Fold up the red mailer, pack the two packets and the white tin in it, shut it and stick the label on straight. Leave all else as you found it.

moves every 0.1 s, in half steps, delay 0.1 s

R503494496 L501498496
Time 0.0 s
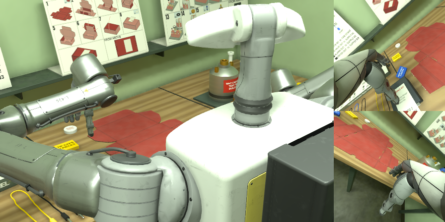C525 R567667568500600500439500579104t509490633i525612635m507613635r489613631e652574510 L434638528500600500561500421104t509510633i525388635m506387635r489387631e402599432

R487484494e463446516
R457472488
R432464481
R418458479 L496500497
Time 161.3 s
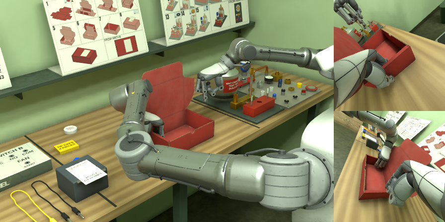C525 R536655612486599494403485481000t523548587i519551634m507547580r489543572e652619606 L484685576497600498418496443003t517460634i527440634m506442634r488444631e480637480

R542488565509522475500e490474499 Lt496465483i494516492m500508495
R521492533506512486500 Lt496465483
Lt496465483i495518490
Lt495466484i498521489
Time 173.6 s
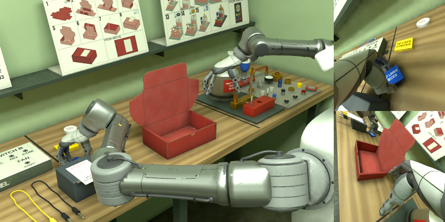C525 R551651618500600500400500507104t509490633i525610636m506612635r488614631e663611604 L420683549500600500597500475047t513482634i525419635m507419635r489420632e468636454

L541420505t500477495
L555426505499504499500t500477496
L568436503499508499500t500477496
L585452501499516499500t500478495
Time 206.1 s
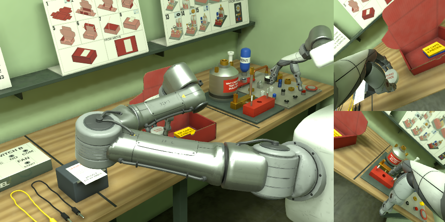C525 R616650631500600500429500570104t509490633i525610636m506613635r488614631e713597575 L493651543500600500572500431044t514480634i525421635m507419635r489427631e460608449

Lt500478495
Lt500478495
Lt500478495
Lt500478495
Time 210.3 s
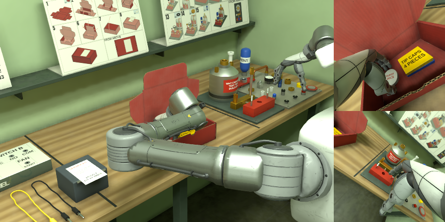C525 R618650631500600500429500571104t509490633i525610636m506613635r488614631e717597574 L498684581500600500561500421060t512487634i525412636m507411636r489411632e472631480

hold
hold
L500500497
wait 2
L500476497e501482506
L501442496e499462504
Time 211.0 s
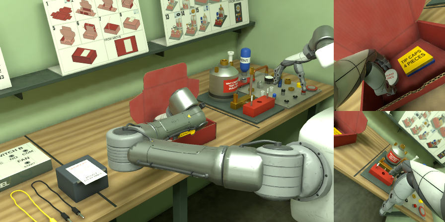C525 R618650631500600500429500571104t509490633i525610636m506613635r488614631e717597574 L498684581500600500561500421060t512487634i525412636m507411636r489411632e472632480

Re496500505 L504420493e499452502
L507412488e498450499
L505416478e495450488
L498420465500504500500
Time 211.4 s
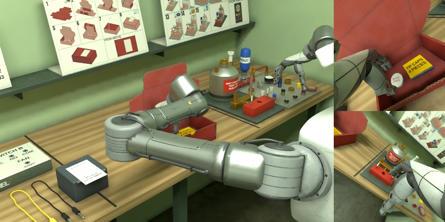C525 R618650631500600500429500571104t509490633i525610636m506613635r488614631e717596574 L499670580500600500561500421060t512487634i525412636m507411636r489411632e472622479

L476438447500512500500
L448458431498520499500
L428476420498526499500
L424480419500528500500
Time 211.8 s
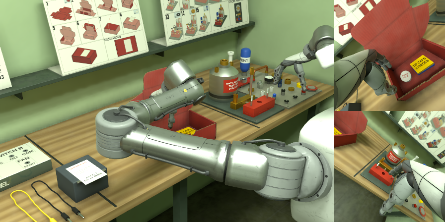C525 R618650631500600500429500570104t509490633i525610636m506613635r488614631e717597574 L494657570500600500555500416060t512487634i525412636m507411636r489411632e467614467

L425482421500526500500e483484388
L425482421498526499500e492478393
L424480419498526499500e500476396
L424480422500526500500
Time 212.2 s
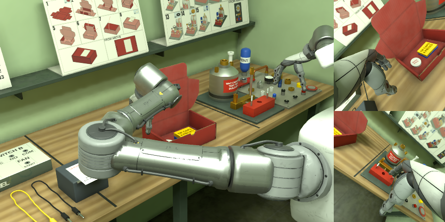C525 R618650631500600500429500571104t509490633i525610636m506613635r488614631e717596574 L477653553500600500536500407060t512487634i525412636m507411636r489411632e463611442

L444486442501520498500
L476494473
hold
L500498500
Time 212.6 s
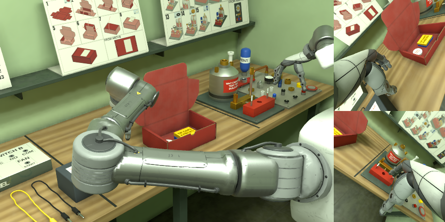C525 R618650630500600500429500571104t509490633i525610636m506613635r488614631e717597574 L466650541500600501522501403060t512487634i525412636m507411636r489411632e464608427

hold
B495498500
B484494499
B473490498
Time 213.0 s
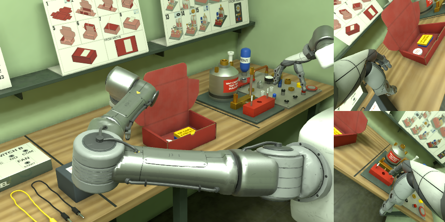C525 R618650630500600500429500571104t509490633i525610636m506613635r488614631e718597574 L466650541501600500523500403060t512487634i525412636m507411636r489411632e465607427

B471490498
B480493499
hold
L488512508498500499500
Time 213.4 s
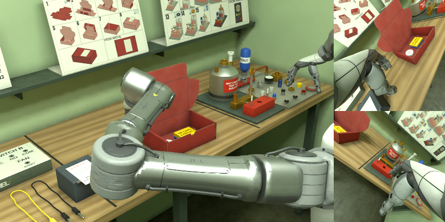C525 R631649623499600501429499571104t509490633i525610636m506613635r488614631e728596567 L478648534500600501522501403060t512487634i525412636m507411636r489411632e474607421

hold
hold
hold
hold
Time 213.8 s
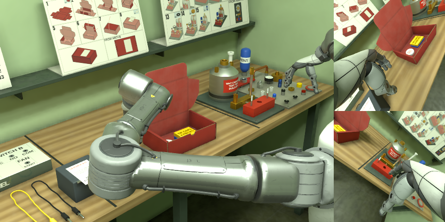C525 R628650625500600500429500571104t509490633i525610636m506613635r488614631e728597567 L476651536500600500522500403060t512487634i525412636m507411636r489411632e474607422

hold
hold
hold
hold
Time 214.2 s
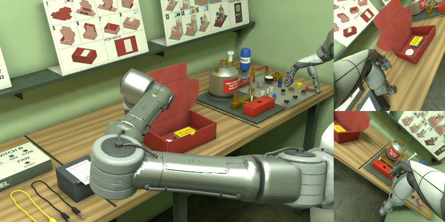C525 R629650624500600500429500571104t509490633i525610636m506613635r488614631e728597567 L476650535500600500522500403060t512487634i525412636m507411636r489411632e474607422

Le497518507
L501498498e493544512
Le492560516
Le492574519
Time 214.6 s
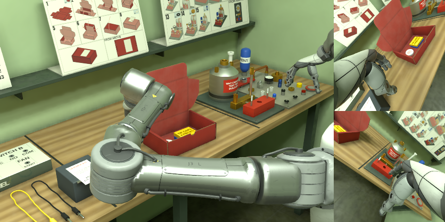C525 R629650624500600500429500571104t509490633i525610636m506613635r488614631e728597567 L476650535500600500522500403060t512487634i525412636m507411636r489411632e474612422

Le494578526
Le499582527
Le502588535
Le506584543
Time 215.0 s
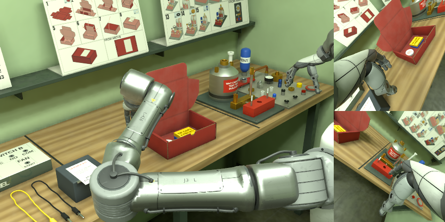C525 R629650624500600500429500571104t509490633i525610636m506613635r488614631e728596567 L476650535500600501522500403060t512487634i525412636m507411636r489411632e473628426

Le511586550
Le517588558
Le520576558
hold
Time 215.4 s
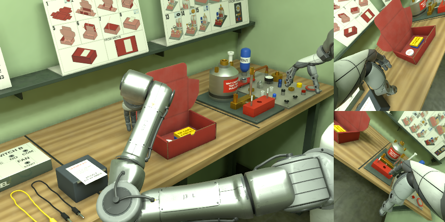C525 R629650624500600500429500571104t509490633i525610636m506613635r488614631e728597567 L476650535501600501523501403060t512487634i525412636m507411636r489411632e475647436

hold
hold
hold
hold
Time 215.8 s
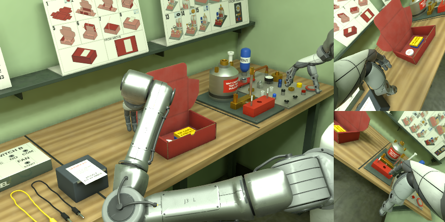C525 R629650624500600500429500571104t509490633i525610636m506613635r488614631e728597567 L476650535500600500522500403060t512487634i525412636m507411636r489411632e476651439

hold
hold
Re498516509
Re500524510
Re500526510
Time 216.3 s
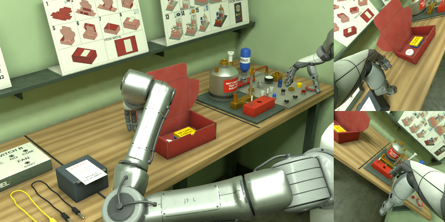C525 R629650624500600500429500571104t509490633i525610636m506613635r488614631e728598567 L476650535500600500522500403060t512487634i525412636m507411636r489411632e476651439

Re498528512
Re500534513
Re499542514
Re496552517
